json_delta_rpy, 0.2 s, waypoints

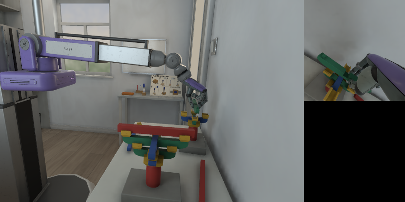R 838 -205 963, 3 3 -100, 97 -24 2, 11, tips 15 34 121, 24 59 122, 6 60 122, -8 29 65, -17 31 57. Base. Camera 593 -934 1149, 5 97 -23, 100 -4 4

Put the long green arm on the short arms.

{"arm": {"position": {"x": -1.3, "y": -1.6, "z": -3.2}, "rotation": {"roll": 0.0, "pitch": 0.1, "yaw": -1.0}, "grip": 0.00, "thumb": {"thumb_x": 2.4, "thumb_y": 16.8, "thumb_z": -6.5}, "index": {"index_x": -1.2, "index_y": -6.8, "index_z": -2.0}, "middle": {"middle_x": -0.5, "middle_y": -8.0, "middle_z": -3.7}, "ring": {"ring_x": -0.2, "ring_y": 0.1, "ring_z": -1.8}, "little": {"little_x": 0.6, "little_y": 0.1, "little_z": 0.9}}, "base": {"forward": -0.2, "left": -0.2, "turn_left": 0.0}}
